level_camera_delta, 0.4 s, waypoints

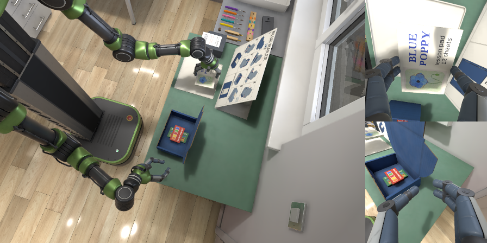R -48 1070 105, 78 53 32, 49 -20 -85, 27, tips 0 -23 146, 12 22 147, -12 22 147. L 173 1146 617, 1 100 0, 98 -1 -21, 101, tips 0 59 146, 12 -59 147, -12 -59 147. Base. Camera 1995, 3 96 29, 100 -3 0

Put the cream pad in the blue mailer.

R500500500500500500501t500499500i500500500m500500500 L474492475519535506485t500491501i500507501m500509501 B500500500
